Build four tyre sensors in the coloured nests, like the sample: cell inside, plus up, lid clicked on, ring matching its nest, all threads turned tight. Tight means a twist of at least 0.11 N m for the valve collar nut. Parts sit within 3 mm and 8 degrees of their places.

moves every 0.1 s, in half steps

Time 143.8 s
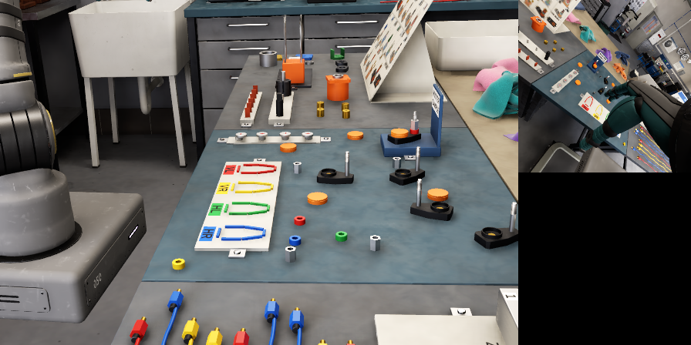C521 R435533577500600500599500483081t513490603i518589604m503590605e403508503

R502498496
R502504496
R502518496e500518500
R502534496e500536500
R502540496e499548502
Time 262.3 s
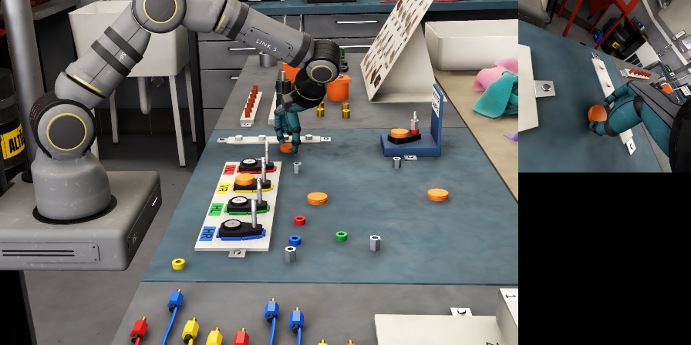C521 R509612585500600500449500586019t513517605i513560605m506537562e454536553

Rt501513497i501488497
R499488497m500500497
R499466497m500500497
R491438482500510500500i502488498
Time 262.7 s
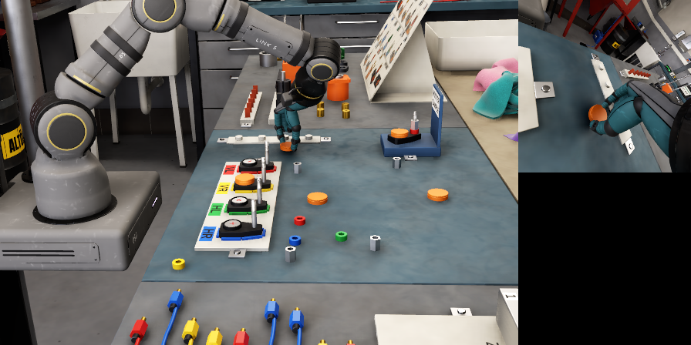C521 R509610585500600500449500586017t513518604i512559605m506537558e453535552

R475414459500522500500m500500497
R455414429500542500500
R434438399502560501500
R423470380502570501500m500500498
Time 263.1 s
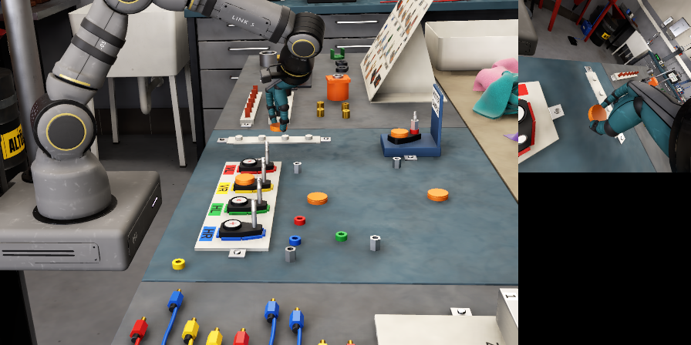C521 R503597575501600500468500595017t513519604i513560606m506537555e440525546

R417492373501574503500
R429512394499562502500
R452532430499542502500m500501499
R476538462499522502500
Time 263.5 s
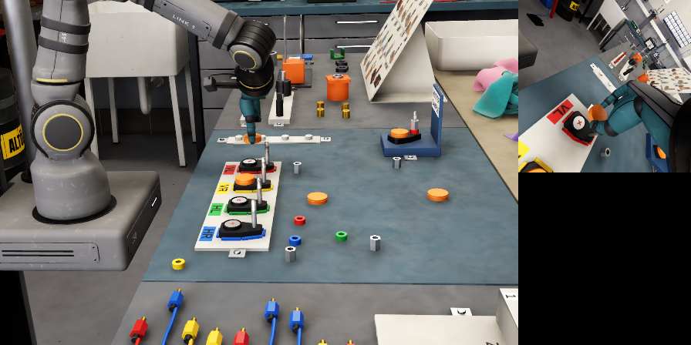C521 R491598557501600500505499600017t513519604i513560606m506537553e422518537

hold
R499510493
hold
hold
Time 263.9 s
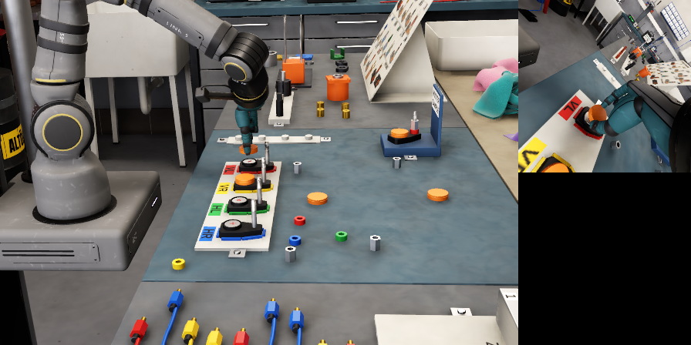C521 R489601555500600500509500600017t513519604i513560606m506538553e422518537

R500500500
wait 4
R501514498
R503528499
R502534501
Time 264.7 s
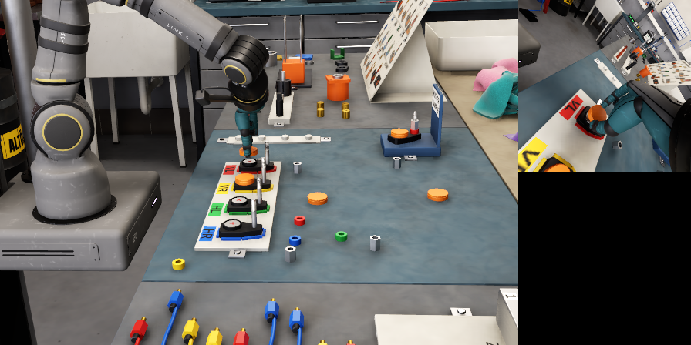C521 R489603555500600500509500600017t513519604i513560606m506538553e423518537

R502530501
R500518500
hold
hold
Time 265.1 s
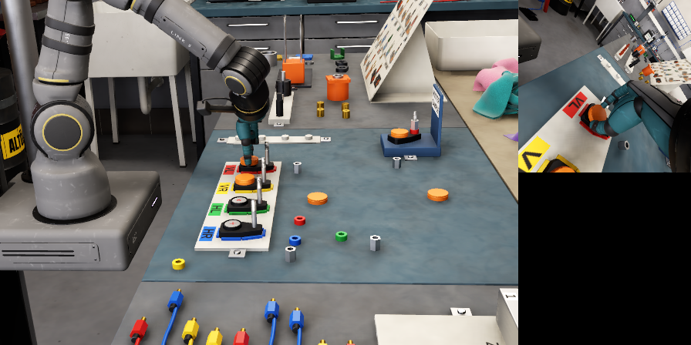C521 R490607555500600500509500600018t513519604i513559606m506538553e425518538

hold
R501500498t501509499i500491498
Rt500503500i500497500
Rt500499500i500501500
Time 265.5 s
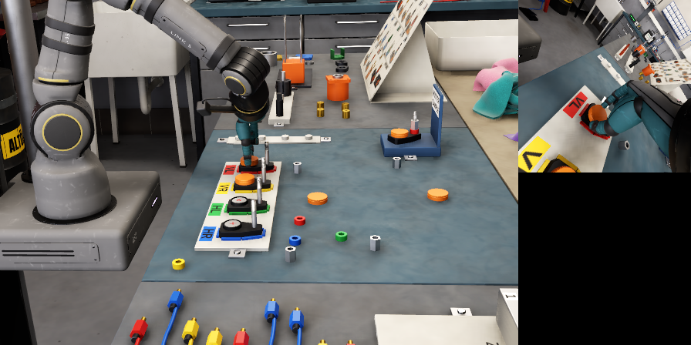C521 R490607555500600500509500600019t513518605i512560606m506538553e425518538

Ri501501500
Rt500498500i501502500
Rt500498500i500502500
Rt500494500i500506500m500500501
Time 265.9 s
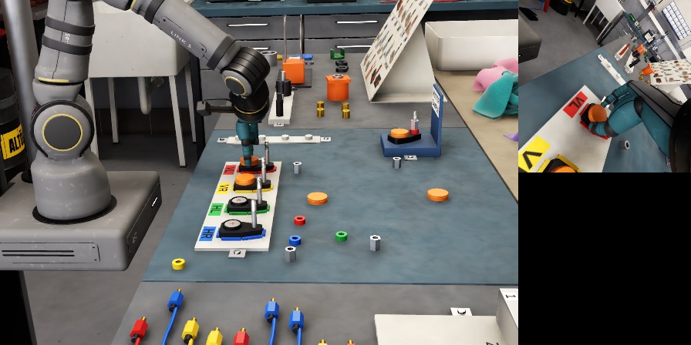C521 R490607555500600500509500600022t513516604i513563606m506538553e425518538

Rm500499505
Rt500497500m500500505
Rt500499500m500500505
Rm499500505
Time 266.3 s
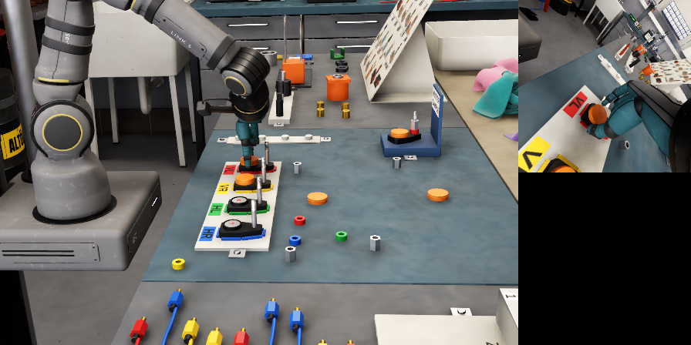C521 R490607555500600500509500600028t513511604i513567606m506537559e425518538

hold
R501496498
R501486494m500500501
R500476487
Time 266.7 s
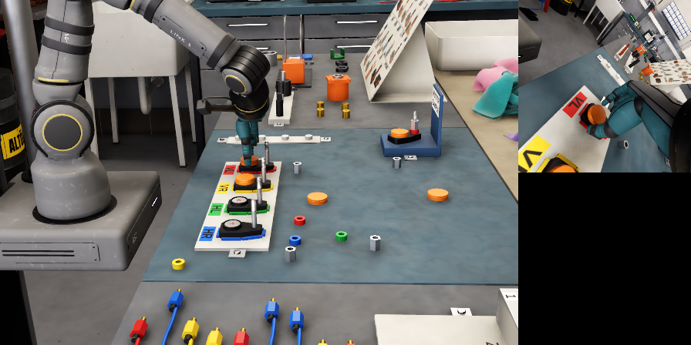C521 R490606554500600500509500600028t513511604i513567606m505537562e425518538

R497478470
R495488455
R498504459
R499514475
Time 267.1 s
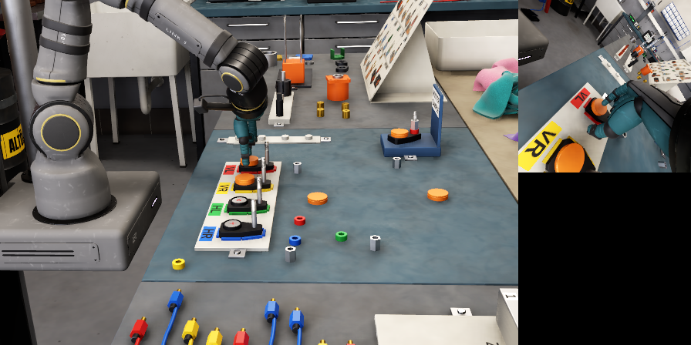C521 R489605548500600500509500600028t513511604i513567606m505537562e424518537

R501520489
R500520496
R501520498
R501518498i500499500
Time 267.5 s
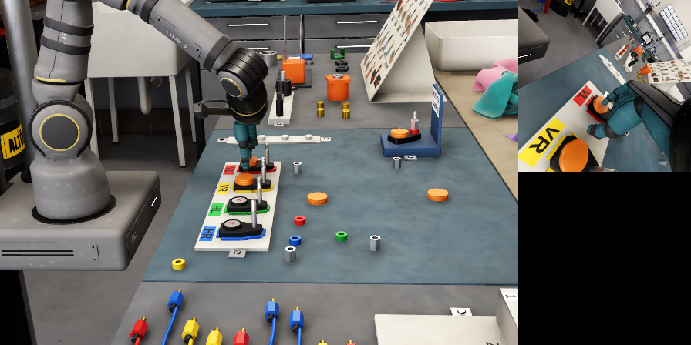C521 R489606548501600502509498600029t513511604i513569605m505537562e425518537

Ri500498500
hold
hold
R501494498
R504470497495502502500
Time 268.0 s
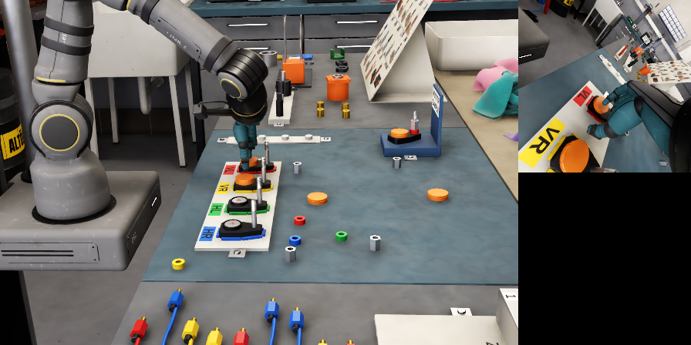C521 R489606548500600502509498600029t513511604i513569605m505537562e425518536

R519438494496510500500i500497500
R541416484497522501500i500499500
R579434470498542499500i500501500
R618464455500560500500
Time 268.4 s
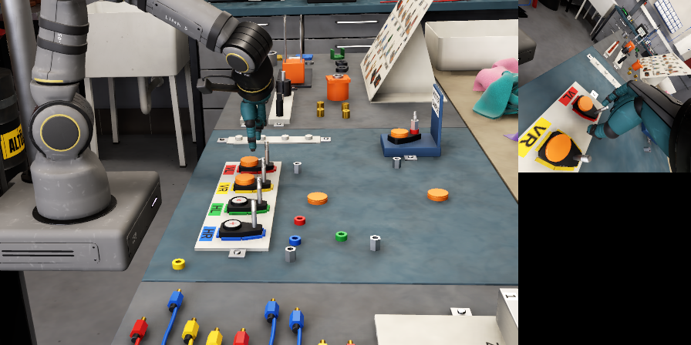C521 R495594545500600500520500598028t513511604i513567605m505537562e423518536

R642490447500574500500e577520515
R651498442500578500500e587528518
R653500441500580500500e586534520
R653500441499580497500e586542515
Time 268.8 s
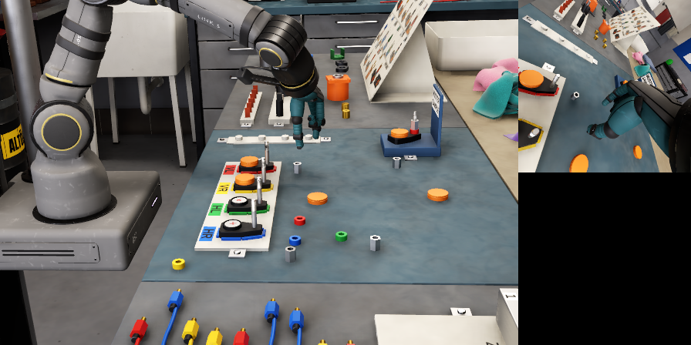C521 R519593536499600500560501580029t513511604i513568605m505537562e437522539

R653502441499582497500
R652502443499582497500
R653502441499582497500
R651502440499580497500
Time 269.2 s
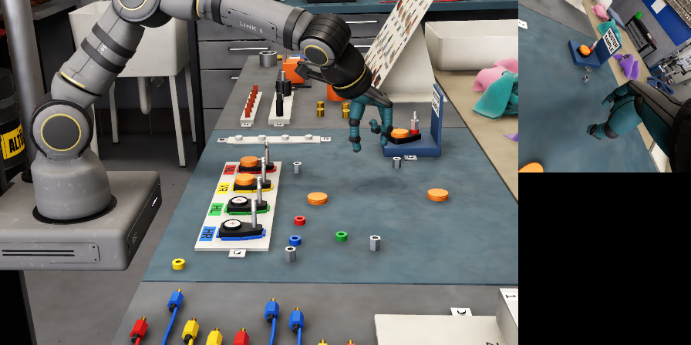C521 R545593526498600500590502543029t513511604i513568605m505537562e452532541

R643514443500576496500
R626530452500566496500
R586548469500546496500
R545556484
